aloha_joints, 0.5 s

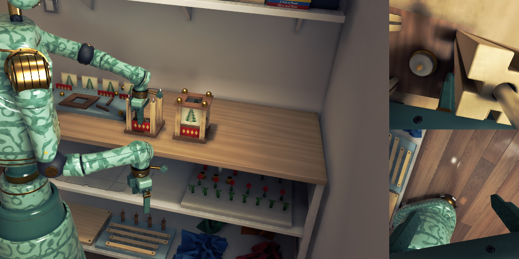R joints 6 -2 11 99 136 122 126, 370 -297 722, 0 0 -100, 0 -100 0, 110. L joints 71 18 -84 77 98 -100 51, 508 79 846, 0 0 -100, -63 -78 0, 2. Torso joints 347. Base. Camera -17 -1366 1625, 43 77 -47, 89 -46 6
[1.245, 0.312, -1.458, 1.343, 1.706, -1.742, 0.891, 0.02, 0.106, -0.027, 0.199, 1.735, 2.378, 2.137, 2.199, 1.00, 0.347, 0.000, 0.000, 0.000]

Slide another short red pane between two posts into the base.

[1.262, 0.318, -1.457, 1.362, 1.729, -1.762, 0.909, 0.27, 0.106, -0.027, 0.199, 1.736, 2.378, 2.138, 2.199, 1.00, 0.347, 0.000, 0.000, 0.000]
